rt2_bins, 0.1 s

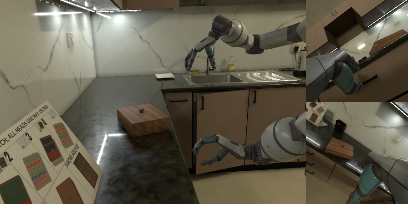R 676 -332 1066, 0 0 -100, 100 0 0, 119, tips 21 -14 152, 30 130 154, 6 130 154. L 772 115 758, 87 0 -50, -50 -1 -87, 44, tips 21 -26 153, 33 -90 154, 9 -91 154. Base. Camera 993 1082 1284, -3 -96 -28, -100 4 -4

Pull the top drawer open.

0 128 128 128 128 128 128 0 128 128 128 128 128 128 128 128 128 130 128 127 128 128 128 160 128 128 128 128 128 128 128 128 128 128 128 128
